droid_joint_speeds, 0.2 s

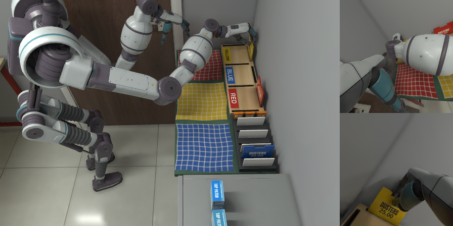R joints 83 18 -52 71 -19 -68 73, 1043 -159 116, 55 -26 -79, 71 -35 61, 2, tips 21 45 153, 30 67 155, 5 67 155. L joints 55 -23 -16 122 -28 -115 1, 654 -28 202, 0 0 -100, -100 0 0, 119, tips 21 14 152, 30 -130 154, 6 -130 154. Torso joints 423. Base. Camera 192 -1179 1125, 20 59 -78, 91 -41 -8

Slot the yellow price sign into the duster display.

[-0.01, 0.01, 0.00, 0.01, 0.00, 0.00, 0.00, 0.97, -0.006, -0.047, 0.011, -0.003, 0.033, 0.010, -0.002, 0.030, 0.011, 0.00, 0.00, 0.00, 0.00, 0.00, 0.00, 0.00, 0.00, 0.000, 0.000, 0.000, 0.000, 0.000, 0.000, 0.000, 0.000, 0.000, 0.000, 0.000, 0.000, 0.00]
